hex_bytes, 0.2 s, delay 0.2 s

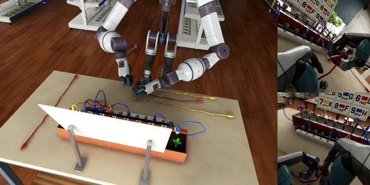R -17 774 954, 34 94 3, -14 8 -99, 0, tips 24 50 133, 28 64 134, 9 56 78. L 1 822 977, -88 34 32, 34 0 94, 12, tips 24 -35 133, 26 -81 136, 9 -54 93. Base. Camera 861, 3 66 75, 100 -4 0

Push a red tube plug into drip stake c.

800800800800800800FEE800800800800800800800800800800800800800800800F5B8007DF800808820801800800800800800800
